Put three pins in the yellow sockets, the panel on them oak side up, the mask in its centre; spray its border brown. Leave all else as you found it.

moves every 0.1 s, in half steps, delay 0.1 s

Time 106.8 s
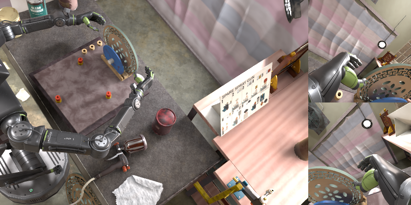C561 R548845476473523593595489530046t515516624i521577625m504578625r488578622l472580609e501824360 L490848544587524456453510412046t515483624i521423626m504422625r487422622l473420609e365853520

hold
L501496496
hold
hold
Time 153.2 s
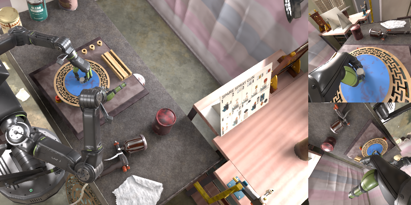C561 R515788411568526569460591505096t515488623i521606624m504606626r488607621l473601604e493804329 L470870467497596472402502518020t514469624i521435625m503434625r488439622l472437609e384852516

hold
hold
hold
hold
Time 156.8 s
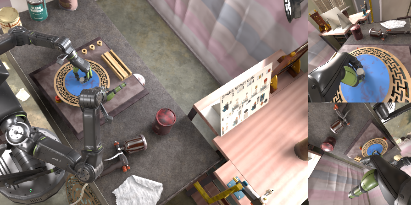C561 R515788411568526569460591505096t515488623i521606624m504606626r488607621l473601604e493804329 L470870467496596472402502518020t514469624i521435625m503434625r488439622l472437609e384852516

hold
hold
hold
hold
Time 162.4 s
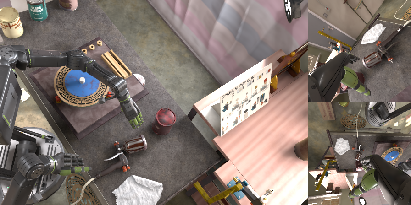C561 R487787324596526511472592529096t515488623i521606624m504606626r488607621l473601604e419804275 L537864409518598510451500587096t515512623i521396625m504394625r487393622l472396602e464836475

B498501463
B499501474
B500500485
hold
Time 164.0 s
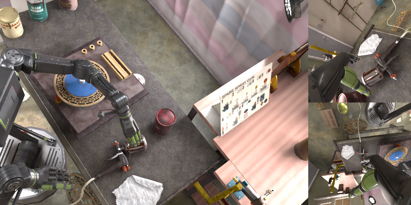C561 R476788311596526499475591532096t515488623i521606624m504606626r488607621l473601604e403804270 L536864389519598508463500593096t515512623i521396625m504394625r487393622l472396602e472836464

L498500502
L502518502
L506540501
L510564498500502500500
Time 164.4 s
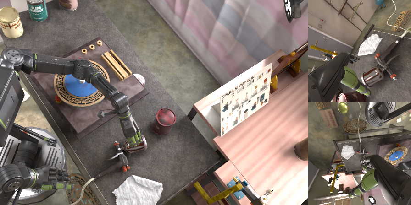C561 R476788311596526499476591532096t515488623i521606624m504606626r488607621l473601604e403804270 L536866389519598508463500593096t515512623i521396625m504394625r487393622l472396602e472837464

L514580498
L516582497500502500500
L512574498
L508556499500502498500
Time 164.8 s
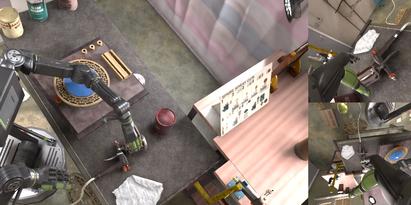C561 R477788311596526499475591532096t515488623i521606624m504606626r488607621l473601604e403804271 L539882388519598508464500593096t515512623i521396625m504394625r487393622l472396602e470843460

L504536499
L502516502
hold
L498496502
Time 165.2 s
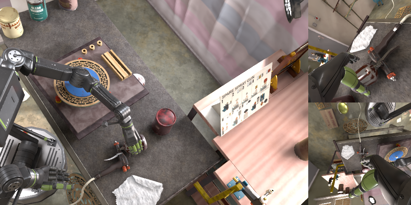C561 R476788311596526499475591532096t515488623i521606624m504606626r488607621l473601604e403804271 L541891388520598508465500594096t515512623i521396625m504394625r487393622l472396602e469846458

hold
hold
hold
hold
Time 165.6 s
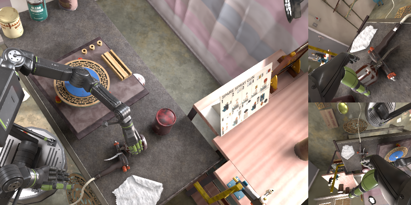C561 R476788311596526499476591532096t515488623i521606624m504606626r488607621l473601604e403804271 L541891388520598507465500594096t515512623i521396625m504394625r487393622l472396602e469846458

hold
L498500502
L501514504
L505530505
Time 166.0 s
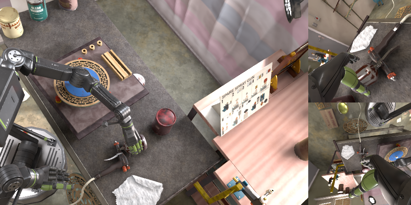C561 R476788311596526499476591532096t515488623i521606624m504606626r488607621l473601604e403804271 L541891388520598507465500594096t515512623i521396625m504394625r487393622l472396602e469846458

L507542505
L507546505
L507548507
L507546507500500500500
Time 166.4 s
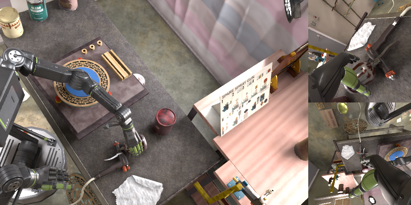C561 R476788311596526499475591532096t515488623i521606624m504606626r488607621l473601604e403804271 L543899388520598507465500594096t515512623i521396625m504394625r487393622l472396602e468849455

L505536507
L503524506
L501512506
Li500499500
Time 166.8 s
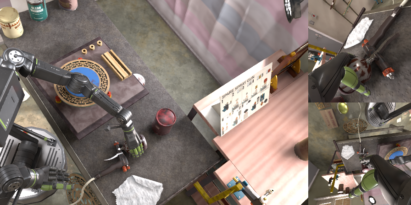C561 R476788311596526499476591532096t515488623i521606624m504606626r488607621l473601604e403804271 L544907389519598507465500594096t515512623i521395624m504394625r487393622l472396602e467850451

L497502507
Lt500496501m500505500r500505500l500503502
hold
Lt500493501m500505500r500504500l500503502
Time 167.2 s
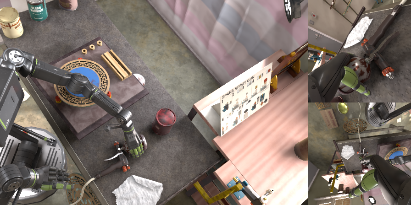C561 R476788311596526499476591532096t515488623i521606624m504606626r488607621l473601604e403804271 L544908389519598507465500594096t515511623i521393624m504395625r487395622l472397603e467850451

Lt500493501m500505500r500504500l500504502
Lt500494500m500505500r500504500l500504502
Lt500496500m500505500r500504500l500504502
Lt500497500m500505500r500504500l500499500
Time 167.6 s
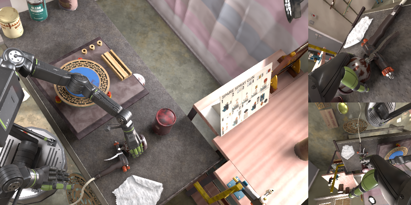C561 R476788311596526499476591532096t515488623i521606624m504606626r488607621l473601604e403804271 L544908389519598507465500594089t515502625i521393624m504402625r487401622l472402606e467851451

Lt500496500m500505500r500504500
Lt500496500m500505500r500504500
Lt500496500m500505500r500504500
Lt500501500m500505500r500504500
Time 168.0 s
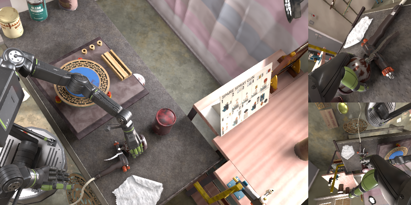C561 R476788311596526499476591532096t515488623i521606624m504606626r488607621l473601604e403804271 L544908389520598507465500594082t515498625i521393624m504409625r488406622l472402606e467850451

Lm500505500r500504500
Lt500499500i500506502m500500499r500501500l500501500
Lt500485500i500512503m500503499
Lt501472498i500517504m500507499l500502501
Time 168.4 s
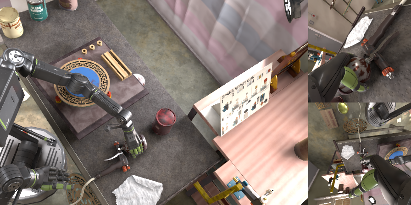C561 R476788311596526499476591532096t515488623i521606624m504606626r488607621l473601604e403804271 L545908389520598507465500594080t515499624i521394624m504412625r488410622l473403606e467850450

L497500505t501465496i500517503m500510499l500503501
Lt501469496i500513502m500511499l500504502
Ll499502501
Lr500501500l500504502
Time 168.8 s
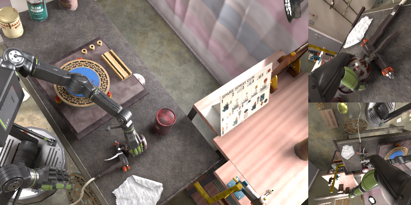C561 R476788311596526499476591532096t515488623i521606624m504606626r488607621l473601604e403804271 L544908389519598508465500594068t516491624i521403626m504413625r488409622l473405607e467850450

Ll500502501
hold
hold
hold
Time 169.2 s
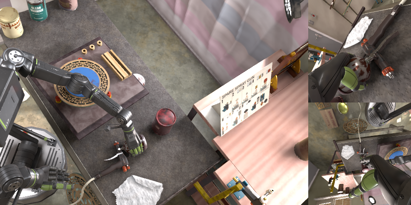C561 R476788311596526499476591532096t515488623i521606624m504606626r488607621l473601604e403804271 L544908389519598507465500594068t516491624i521404626m504413625r488410622l472404607e467850450

hold
hold
Li500510502l500503501
L496494503502500498500
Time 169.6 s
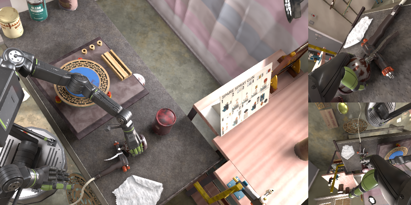C561 R476788311596526499476591532096t515488623i521606624m504606626r488607621l473601604e403804271 L544908389519598507465500594068t516491624i521404626m504413625r488410622l472404607e467850451

L494480501503500491500
L489462498506500485500t500471497r500505500l500504502
L485438492508500476500e502492546
L476422490509500470500
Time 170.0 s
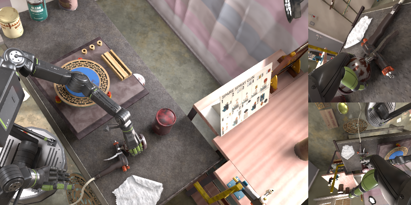C561 R477788311596526499475591532096t515488623i521606624m504606626r488607621l473601604e403804271 L544905389524596510465499594069t517492624i520402626m504413625r488410622l472406607e467851454

L472416490511500466500t499470496i500510502l500501500
L470416489511500466500
L467418487513500467500r500503500l500502501
L463416484513500467500
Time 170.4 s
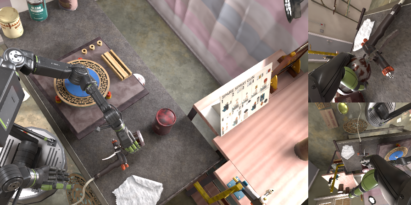C561 R476787311596526499476592532096t515488623i521606624m504606626r488607621l473601604e403804270 L539890387546587517464500593069t517492624i521402626m504413625r487411622l472406607e467850464

L457414483513502465500
L453412484513502465500t498470496l501502501
L448410482513500465500
L448406482513500465500
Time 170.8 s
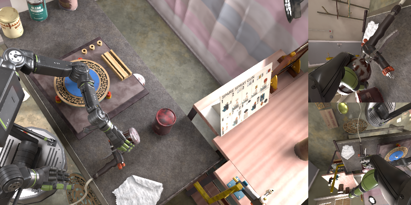C561 R477788311596526499475591532096t515488623i521606624m504606626r488607621l473601604e403804271 L531873384566571525465499594069t517492624i521402626m504413625r488411622l472405607e467848466

L448402482511500468500
L451400484509500470500
L455396485508498474500
L459394487504498477500
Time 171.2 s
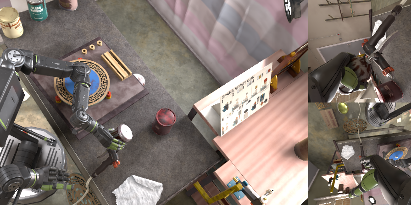C561 R477788311596526499475591532096t515488623i521606624m504606626r488607621l473601604e403804271 L521853380581551530466499594069t516492624i521403626m504413625r488411622l473405607e470844462

L463396486492500477500e515460479
L468402489480502477500t497470496i500509502m500510499
L476416492472504480500
L487432494467504483500
